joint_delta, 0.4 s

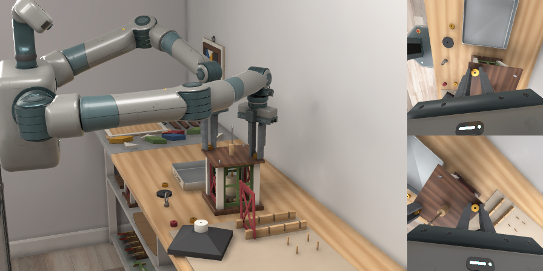R joints 94 10 -93 53 -86 91 -171, 769 -77 200, -1 -1 -100, 56 -83 0, 22. L joints 111 15 -118 89 112 -70 170, 642 50 200, 0 0 -100, 96 27 0, 23. Torso joints 734. Base. Camera 89 -1940 918, 25 92 -31, 97 -26 -1

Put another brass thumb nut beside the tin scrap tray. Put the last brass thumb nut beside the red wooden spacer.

R522542509610513513620478 L520532512537501484461477 B500500500
